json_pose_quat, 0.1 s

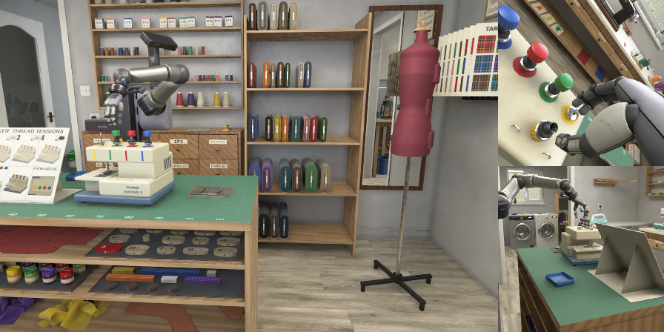R 107 -626 287, 0 0 -100, -8 -100 0, 38, tips 13 14 104, 20 65 106, 5 65 105, -8 34 56. Base. Camera 722 -1871 388, -7 98 -21, 100 8 0
{"arm": {"position": [0.107, -0.626, 0.287], "rotation": [0.001, 0.999, -0.038, 0.002], "gripper": 0.038, "thumb": [0.013, 0.014, 0.104], "index": [0.020, 0.065, 0.106], "middle": [0.005, 0.065, 0.105], "ring": [-0.008, 0.034, 0.056]}, "base": [0.000, 0.000, 0.000]}

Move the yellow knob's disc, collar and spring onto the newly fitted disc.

{"arm": {"position": [0.110, -0.621, 0.273], "rotation": [-0.001, 0.999, -0.038, 0.002], "middle": [0.005, 0.064, 0.105], "ring": [-0.009, 0.034, 0.056]}}
